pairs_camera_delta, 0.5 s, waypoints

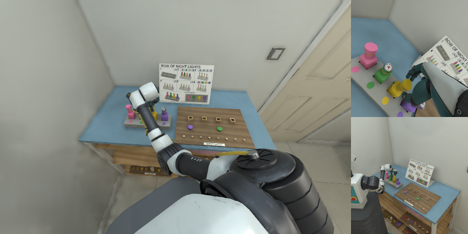R -151 -64 757, 0 66 75, -17 -74 65, 39, tips 15 20 124, 24 74 125, 6 74 125, -10 41 66, -21 39 59. Base. Head -32 49. Camera 680, 0 -65 -76

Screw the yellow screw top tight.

position x=+0 y=-2 z=+0 rotation rx=+0.0 ry=-41.7 rz=-47.6 grip=+1 thumb thumb_x=+0 thumb_y=+0 thumb_z=+0 index index_x=+0 index_y=+0 index_z=+0 middle middle_x=+0 middle_y=+0 middle_z=+0 ring ring_x=+0 ring_y=+0 ring_z=-1 little little_x=+0 little_y=+0 little_z=+0 | base forward=+0 left=+0 turn_left=+0.0
